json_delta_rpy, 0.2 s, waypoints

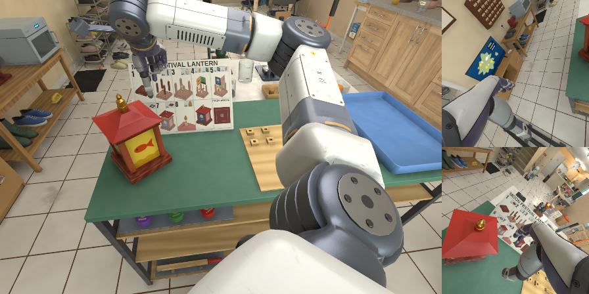R 568 -392 338, -1 0 -100, 73 -68 0, 74, tips 15 2 124, 24 91 125, 6 91 125, -10 40 66, -21 39 60. L 594 52 274, 0 0 -100, -100 0 0, 96, tips 15 12 123, 21 -106 124, 4 -106 125, -13 -107 122, -28 -104 102. Base. Head -54 44. Camera 98 -67 620, 42 -58 -69, -81 -58 0

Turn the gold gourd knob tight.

{"done": true}
